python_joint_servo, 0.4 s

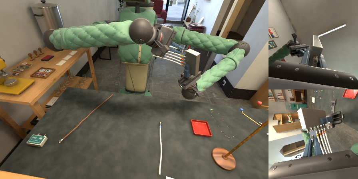R joints 98 18 -78 95 -38 53 35, 654 263 1173, -39 81 -43, 29 -33 -90, 7. L joints 92 69 -109 118 78 84 91, 683 324 1120, 18 -32 93, -59 72 36, 22. Torso joints 524. Camera 1231 133 1407, -75 -8 -65, -14 99 3
right.servo_j([1.704, 0.319, -1.368, 1.655, -0.667, 0.926, 0.612])
right.gripper.move(0.007)
left.servo_j([1.608, 1.196, -1.901, 2.058, 1.369, 1.470, 1.585])
left.gripper.move(0.022)
torso.move(0.524)

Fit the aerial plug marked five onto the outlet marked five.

right.servo_j([1.707, 0.295, -1.376, 1.653, -0.678, 0.902, 0.624])
right.gripper.move(0.000)
left.servo_j([1.609, 1.195, -1.900, 2.060, 1.371, 1.468, 1.584])
left.gripper.move(0.000)
